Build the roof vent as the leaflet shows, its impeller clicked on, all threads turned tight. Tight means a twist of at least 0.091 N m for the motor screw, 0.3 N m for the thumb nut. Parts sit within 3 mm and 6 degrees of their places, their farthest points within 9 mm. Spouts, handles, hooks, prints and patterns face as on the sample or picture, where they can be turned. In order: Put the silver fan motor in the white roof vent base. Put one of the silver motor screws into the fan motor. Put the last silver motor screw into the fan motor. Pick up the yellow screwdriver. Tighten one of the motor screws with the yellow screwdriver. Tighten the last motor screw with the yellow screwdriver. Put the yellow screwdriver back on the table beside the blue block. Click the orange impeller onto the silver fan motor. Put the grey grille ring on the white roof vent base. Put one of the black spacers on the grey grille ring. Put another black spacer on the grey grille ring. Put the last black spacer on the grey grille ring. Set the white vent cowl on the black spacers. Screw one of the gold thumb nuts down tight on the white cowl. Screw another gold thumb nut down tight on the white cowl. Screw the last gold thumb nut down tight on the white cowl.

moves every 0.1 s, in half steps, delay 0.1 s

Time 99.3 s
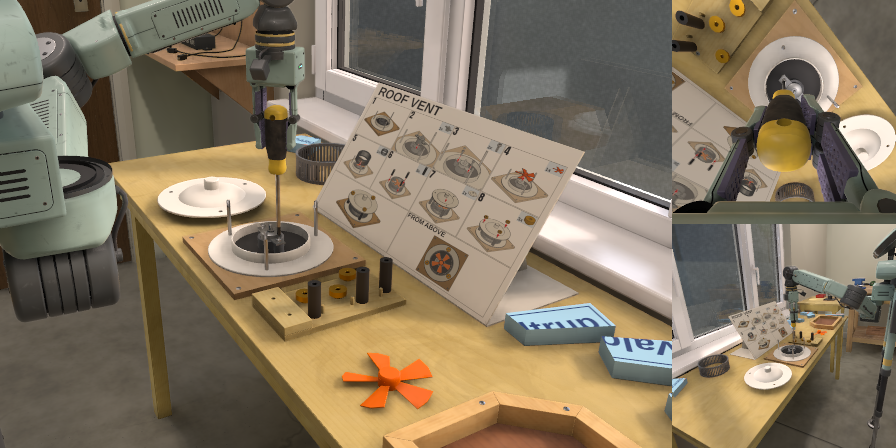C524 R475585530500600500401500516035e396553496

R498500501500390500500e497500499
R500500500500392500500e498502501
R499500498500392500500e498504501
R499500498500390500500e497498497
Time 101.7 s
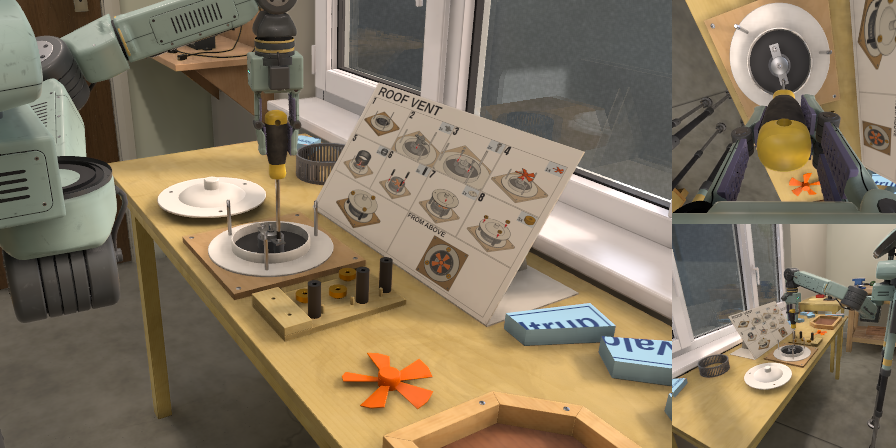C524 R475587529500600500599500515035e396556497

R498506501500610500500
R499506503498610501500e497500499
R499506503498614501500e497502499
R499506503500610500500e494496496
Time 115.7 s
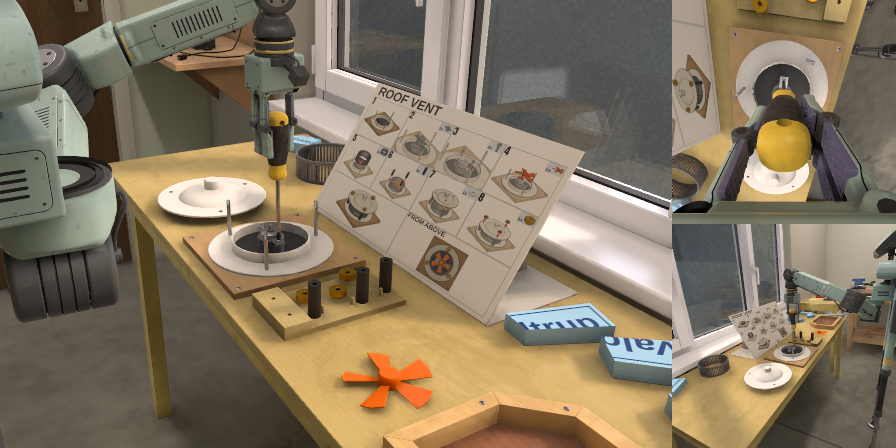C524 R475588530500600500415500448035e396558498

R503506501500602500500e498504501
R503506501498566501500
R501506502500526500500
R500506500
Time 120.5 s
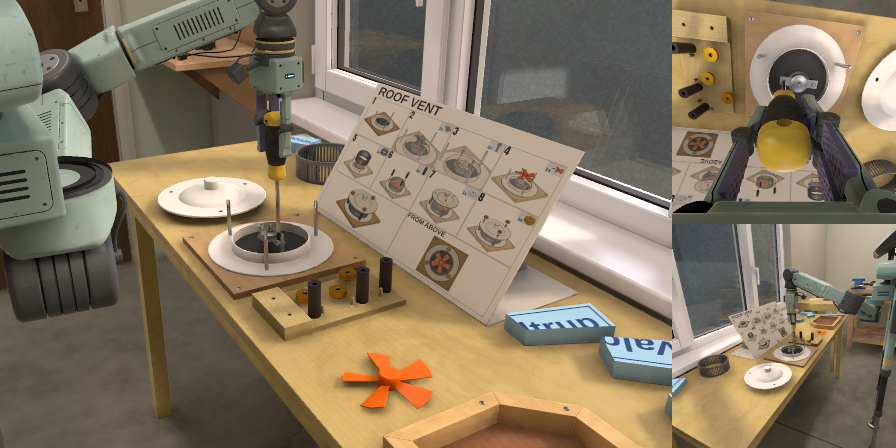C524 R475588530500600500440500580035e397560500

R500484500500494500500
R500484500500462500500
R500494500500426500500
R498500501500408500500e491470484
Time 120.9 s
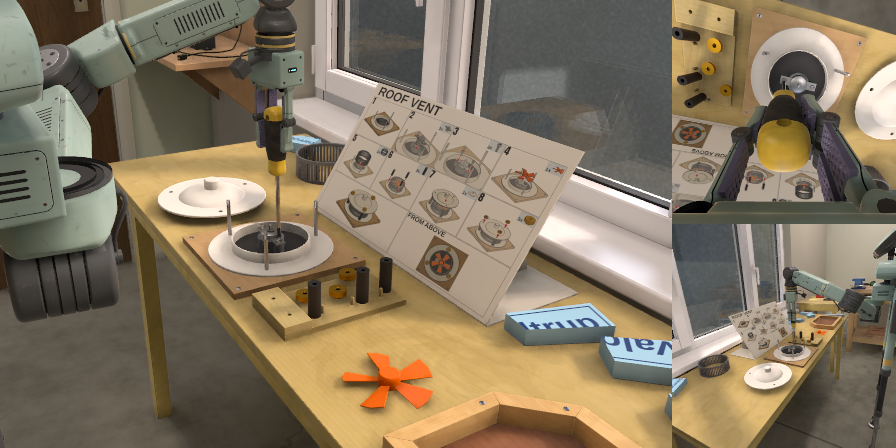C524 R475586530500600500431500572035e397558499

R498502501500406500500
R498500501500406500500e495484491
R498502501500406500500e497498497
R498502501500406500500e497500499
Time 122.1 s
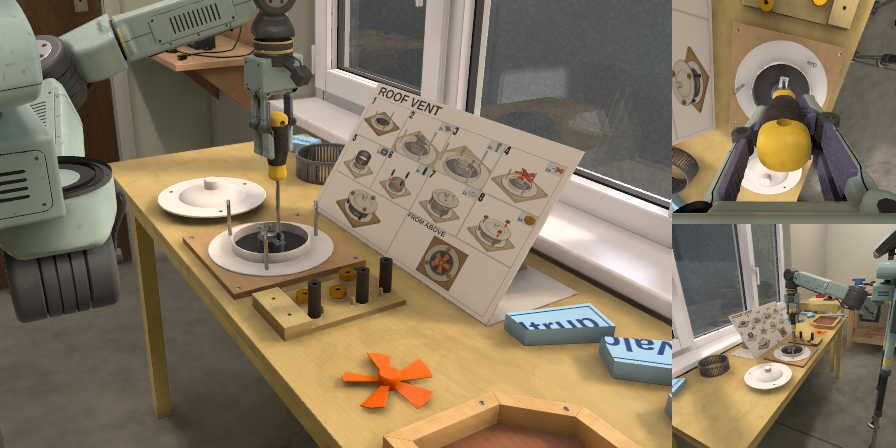C524 R474588530500600500421500439035e395555497

R503506501500592500500e501508504
R501506502500592500500e498502501
R501506502500586500500
R501506502500556500500
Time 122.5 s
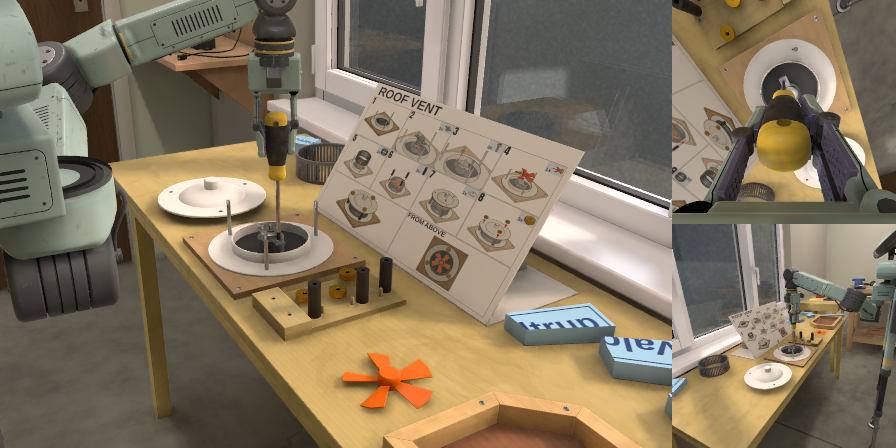C524 R475588530500600500400500501035e396557498

hold
hold
R500506500500502500500
hold
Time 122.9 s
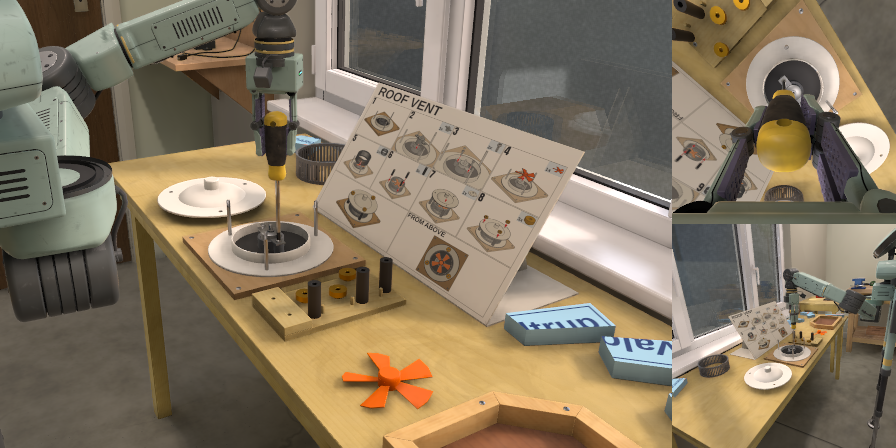C524 R475588530500600500402500517035e396559499

R500506500500508500500e497496497
R503506501500546500500e496488493
R503506501500586500500
R502506499500608500500e503520510
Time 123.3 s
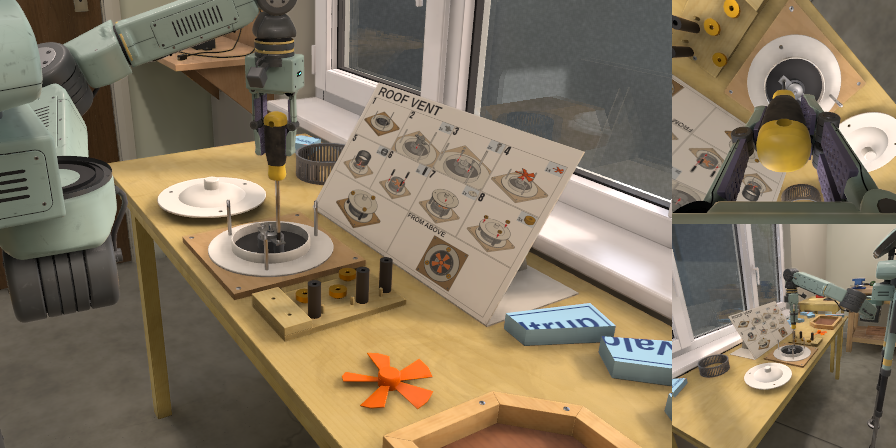C524 R475588530500600500405500531035e396557498

R502506499500602500500
R500506500500566500500
hold
R501506502
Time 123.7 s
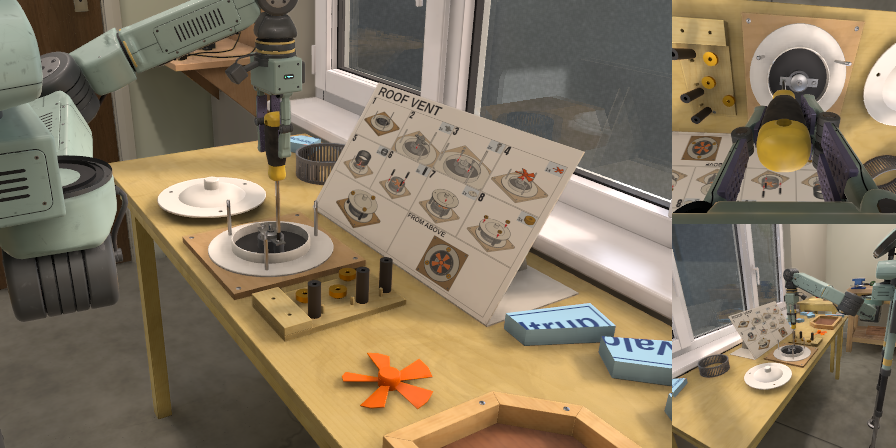C524 R475588529500600500444499583035e397561500

hold
R501504502
R500494500499502498500
R500484500499496498500
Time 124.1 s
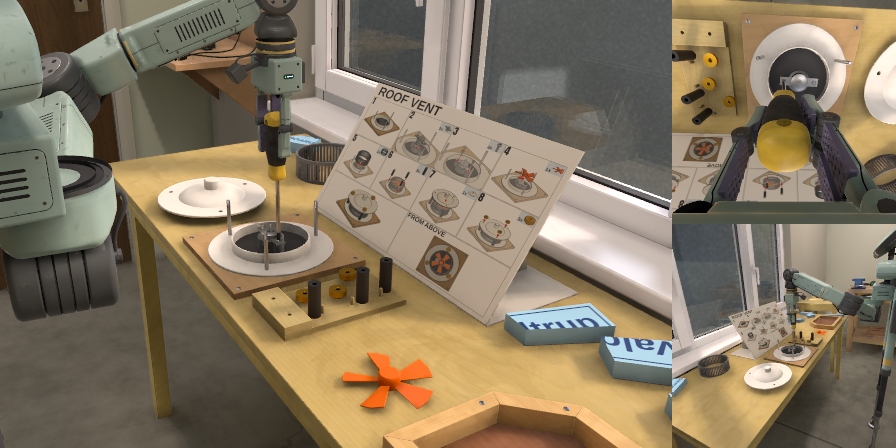C524 R475588530500600500445500584035e397561500

R500484500500462500500
R498494501500426500500
R499500503500408500500
R499502503500404500500e493470483
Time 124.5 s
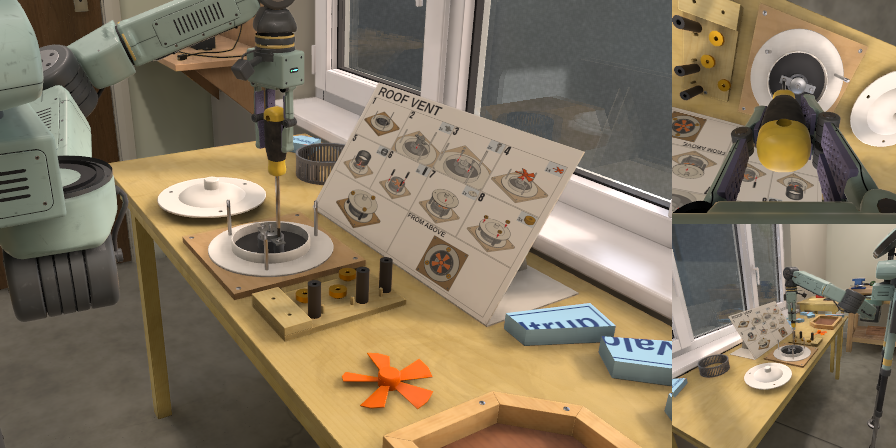C524 R475586530500600500419500559035e397558499

R500502500500404500500
R497500499500406500500e494482489
R498500501500406500500e496492495
R498502501500406500500e498502501
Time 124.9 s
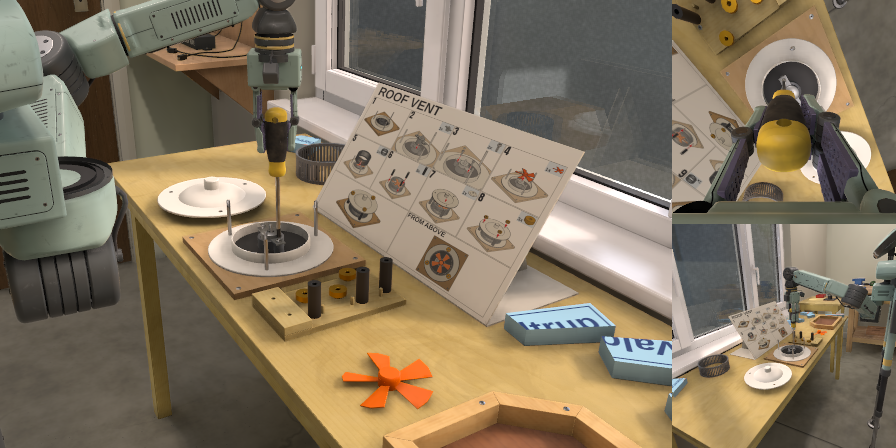C524 R475586530500600500400500500035e396553496

R499502498500406500500e498502501
R499502498500412500500e498502501
R500508500500444500500
R500514500500486500500e494496496
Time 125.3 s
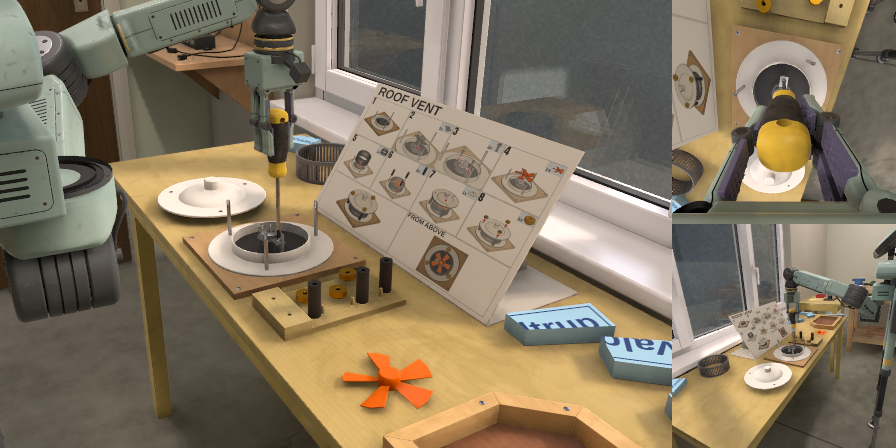C524 R475587530500600500423500436035e395553496

R500512500500526500500e496502499
R500506500500558500500
R501506502500572500500
R501506502498570501500
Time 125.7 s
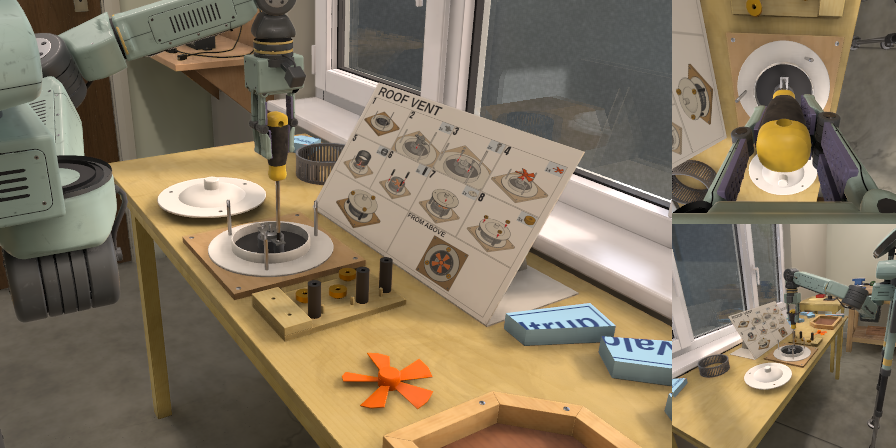C524 R475588530500600500412500452035e395554496

R501506502500546500500
hold
hold
hold
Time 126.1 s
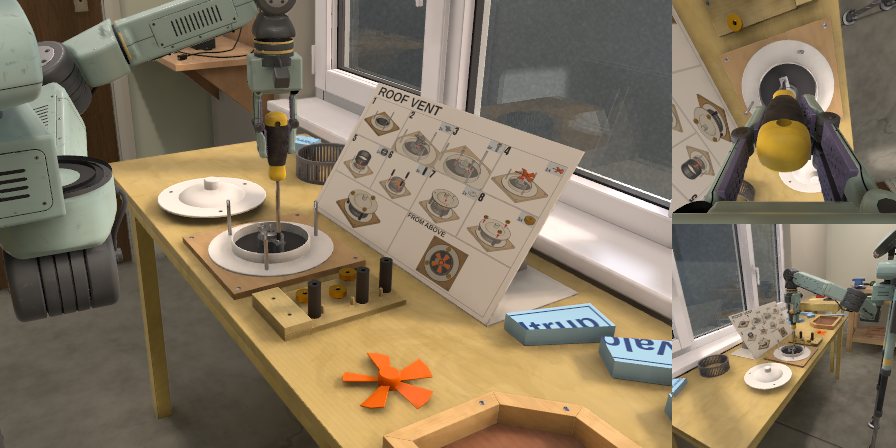C524 R475588530500600500403500476035e396557498

R500490500500500500500
R501476502500494500500
R497464505500460500500
R494466508500424500500e505474490
R492474509500406500500e504486494
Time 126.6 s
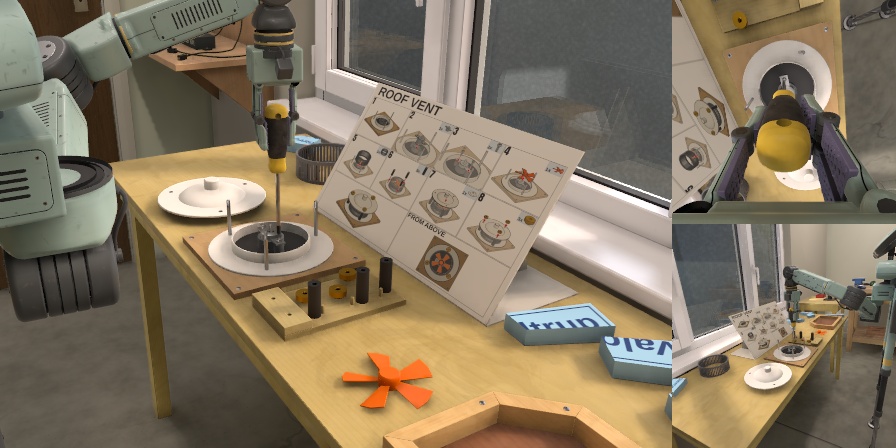C524 R475584530500600500407500464035e397554497

R492484509500400500500e502498499
R492488509500396500500e503502501
R493492511500396500500e503500501
R493494511500400500500e501502502
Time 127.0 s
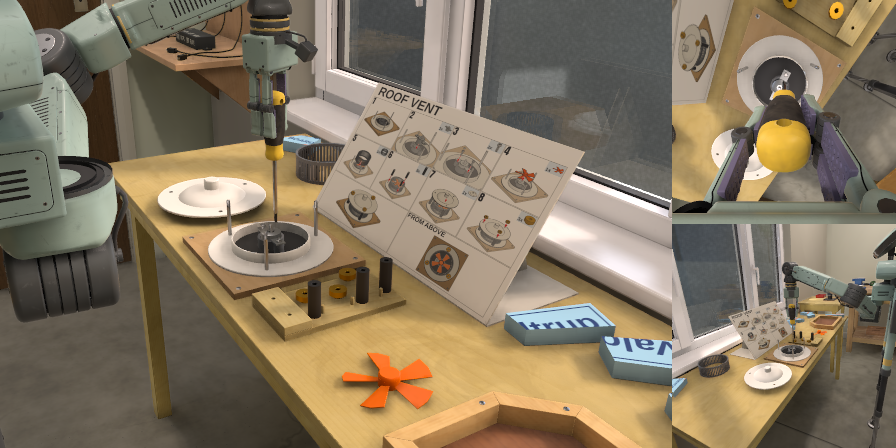C524 R473580532500600500447500415035e397552496

R494494508500400500500e500500500
R494496508500398500500e499496498
R493496511500398500500e499496498
R493496511500398500500e501502502
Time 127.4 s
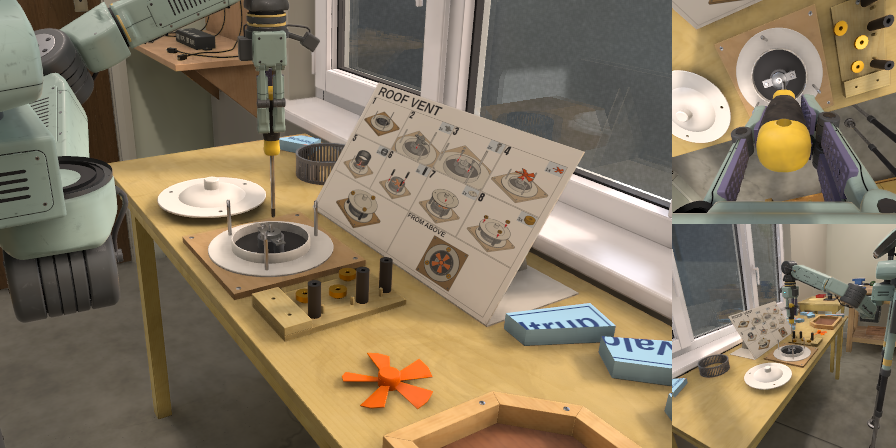C524 R472578534500600500530500405035e397552496

R494498508500398500500e501504502
R494498508500398500500e503500501
R495498510501400502500e501496497
R495498510500398500500e503498501
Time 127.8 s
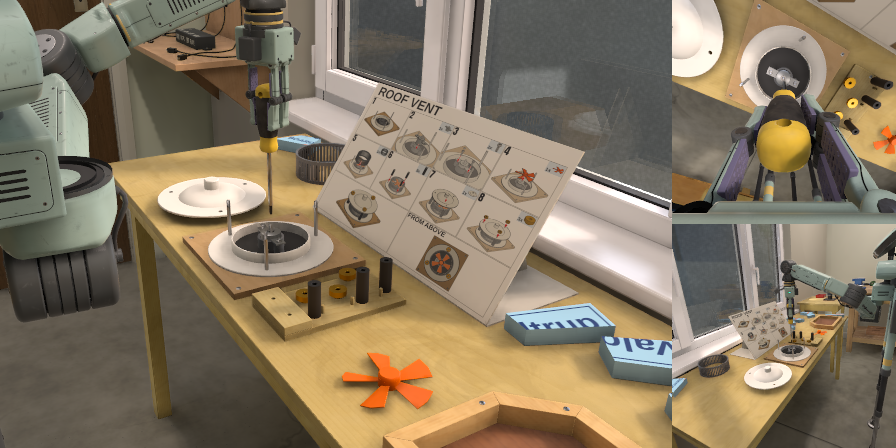C524 R470578536500600500583500444035e397553496

R495498510500396500500e503502501
R495500510500398500500e502498499
R495500512500396500500e502498499
R495500512500398500500e501502502
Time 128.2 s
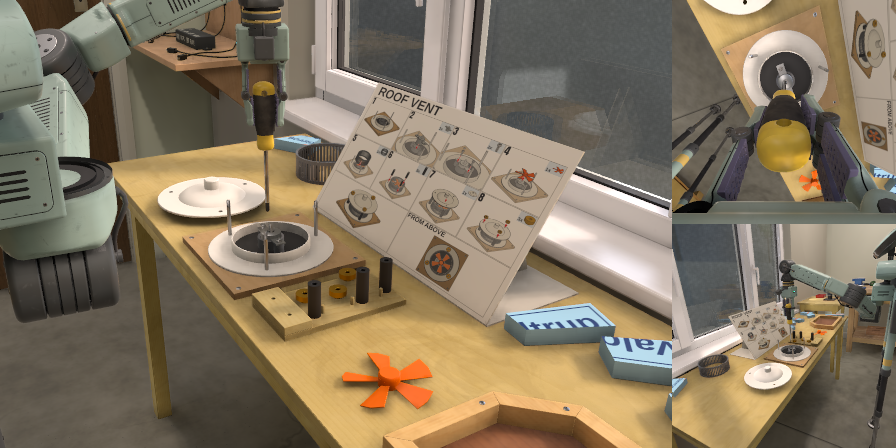C524 R469578539500600500596500527035e398552496

R494502513500398500500e500498500
R494504513500398500500e500500500
R493504511500398500500e500502500
R495510512500396500500e498502501
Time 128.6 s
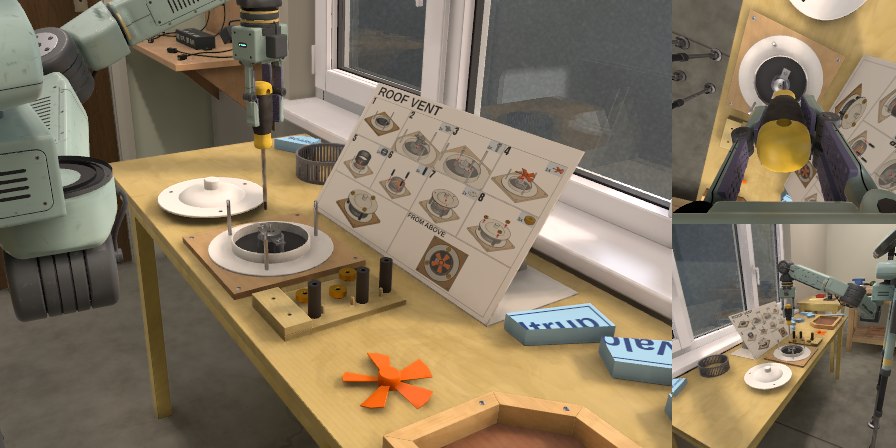C524 R468578541500600500551500586035e398552496

R495514512500404500500e497496497
R496522508500428500500e493500498
R497526503500458500500
R499516503500482500500
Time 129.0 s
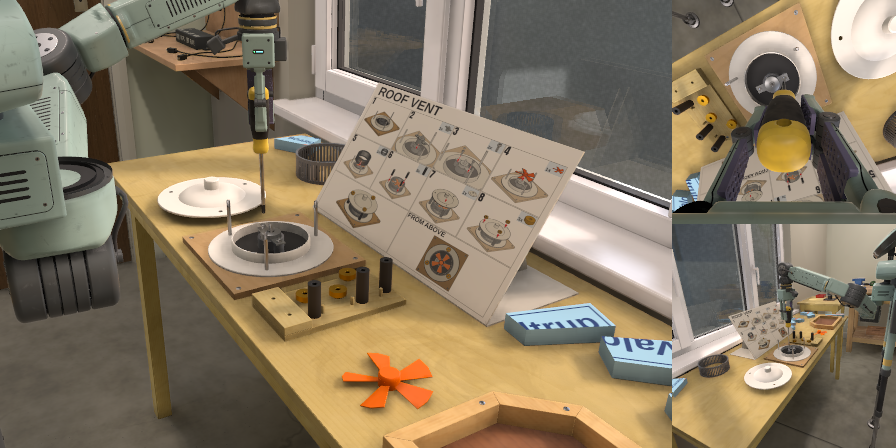C524 R467581544500600500485500599035e397552496

hold
R500500500
hold
hold
R497508499
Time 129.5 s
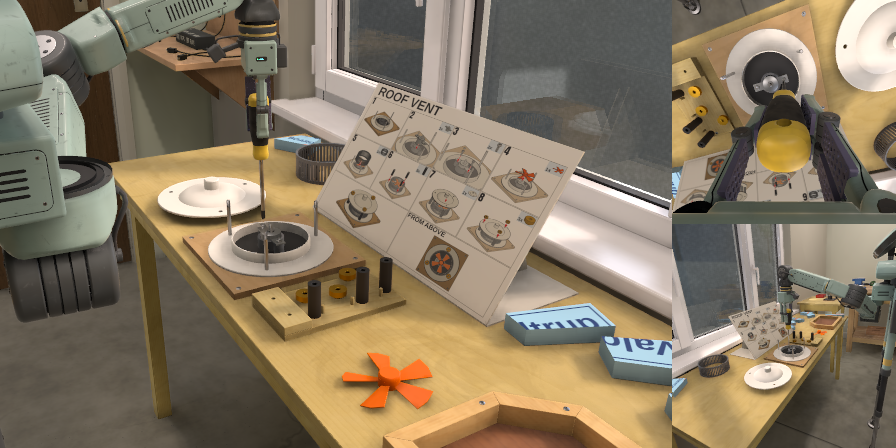C524 R467584544500600500477500597035e396553496

R497516499
R500518500
R500516500
hold
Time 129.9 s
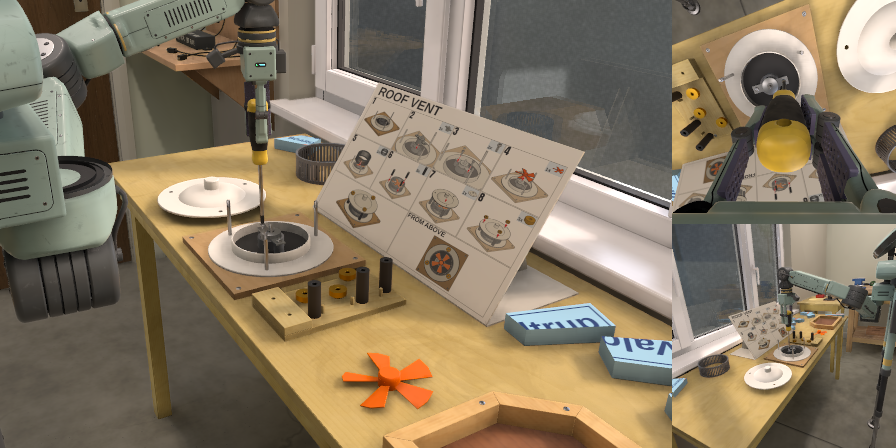C524 R466586544500600500477500597035e395554496

R500508500
hold
hold
R500508500500542500500
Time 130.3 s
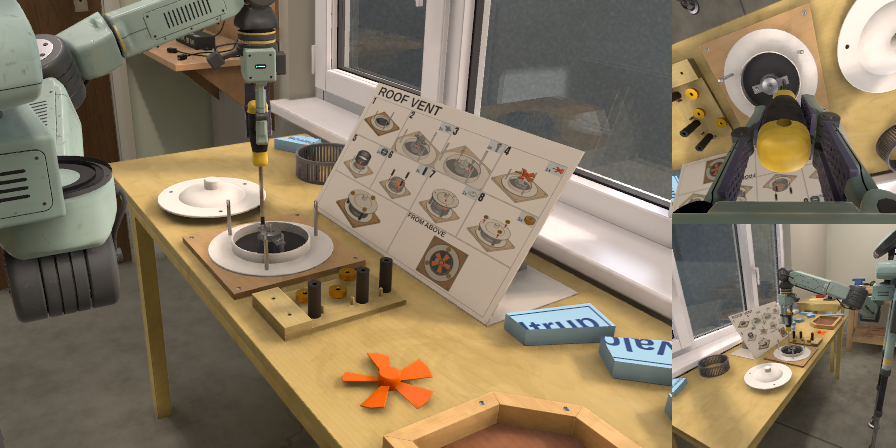C524 R466587544500600500478500597035e395554496

R500506500500586500500
R500506500500604500500
R500506500500606500500e502510506
R500506500500606500500e500500500
